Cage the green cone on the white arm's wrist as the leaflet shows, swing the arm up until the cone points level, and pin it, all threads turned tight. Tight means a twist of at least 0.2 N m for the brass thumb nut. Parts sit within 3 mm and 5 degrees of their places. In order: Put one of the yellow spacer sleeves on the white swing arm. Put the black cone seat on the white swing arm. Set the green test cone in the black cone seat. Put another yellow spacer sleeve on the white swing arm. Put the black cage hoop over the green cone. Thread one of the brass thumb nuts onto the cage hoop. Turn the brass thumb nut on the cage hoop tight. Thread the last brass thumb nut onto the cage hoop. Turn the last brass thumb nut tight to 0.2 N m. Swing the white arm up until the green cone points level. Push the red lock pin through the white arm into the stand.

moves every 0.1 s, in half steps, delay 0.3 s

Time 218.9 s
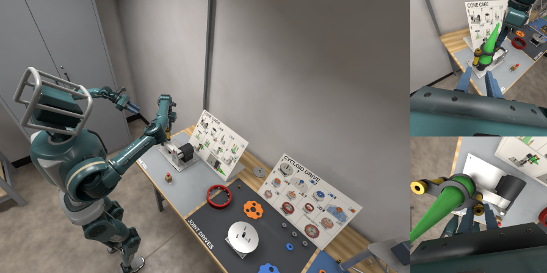C542 R449715498498600500598502479029e450658422 L400699519582558494492500400032e281675514

R500500500503402500500
R498500499502398501500
R500502500502400501500
R500500500503400500500
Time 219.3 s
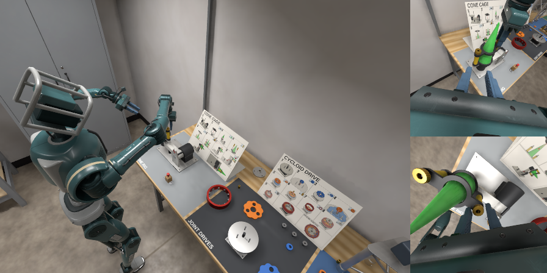C542 R449715498498600500600502508032e450658422 L400699519581558494492500400032e281675514

R500500500503398500500
R500500500502398501500
R500500500500398500500
R500500500501412498485
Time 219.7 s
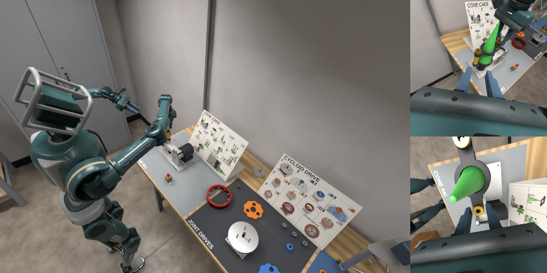C542 R449715498498600500566501575032e451660422 L400699519581558494492500400032e281675514

R500500500500484500500
R500500500500560500500
R500500500498594499500e498488499
R500500500497600500500
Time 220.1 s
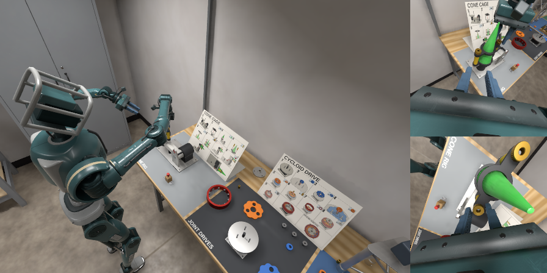C542 R449715498498600500498500600030e450661422 L400699519581558494492500400032e281675514

R500500500497600500500
R500500500498600499490
R500500500498598499500
R500500500497598500500
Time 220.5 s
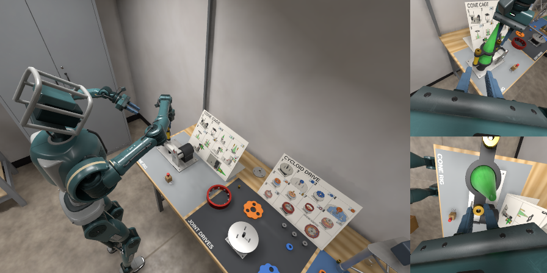C542 R449715498498600500553501585024e450660422 L400699519582558494492500400032e281675514

R500500500497600500500
R502500501497594500500
R502500501500560500500
R500500500500478500500
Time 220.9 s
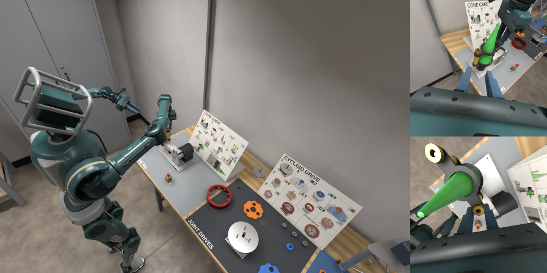C542 R449715497498600500594501535024e450659422 L400699519582558494492500400032e281675514

hold
hold
hold
hold
